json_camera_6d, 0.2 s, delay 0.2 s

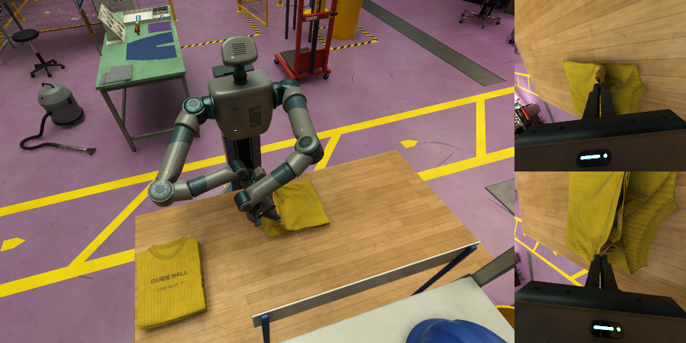R 61 91 1426, 57 39 73, -75 60 27, 4. L 94 219 1307, 57 38 73, -75 60 28, 4. Base. Camera 1248, -4 -66 -75
{"right": {"position": [0.061, 0.091, 1.426], "rotation": [0.328, 0.702, -0.633, -0.754, 0.598, 0.272], "gripper": 0.004}, "left": {"position": [0.094, 0.219, 1.307], "rotation": [0.329, 0.705, -0.628, -0.753, 0.598, 0.276], "gripper": 0.004}, "base": [0.000, 0.000, 0.000]}

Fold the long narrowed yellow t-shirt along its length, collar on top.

{"right": {"position": [0.046, 0.121, 1.450], "rotation": [0.329, 0.700, -0.634, -0.709, 0.627, 0.324], "gripper": 0.005}, "left": {"position": [0.078, 0.251, 1.333], "rotation": [0.330, 0.701, -0.633, -0.710, 0.626, 0.323], "gripper": 0.005}, "base": [0.000, 0.000, 0.000]}
